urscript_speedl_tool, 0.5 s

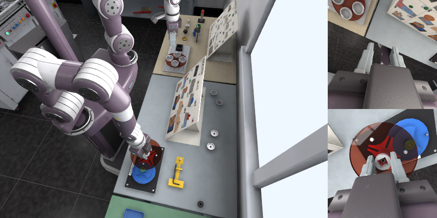R -108 829 294, 16 99 -4, -45 4 -89, 35. L 24 606 829, 0 100 -1, 8 -1 -100, 38. Base. Camera 1737, -3 84 55, 100 3 0

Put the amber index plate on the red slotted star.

speedl(in_tool([-0.006, 0.000, 0.011, 0.02, -0.05, 0.01]), a=5) # right
rq_move(255) # right
speedl(in_tool([0.001, 0.000, 0.000, 0.00, 0.00, 0.00]), a=5) # left
rq_move(152) # left
set_base([0.000, 0.000, 0.000])
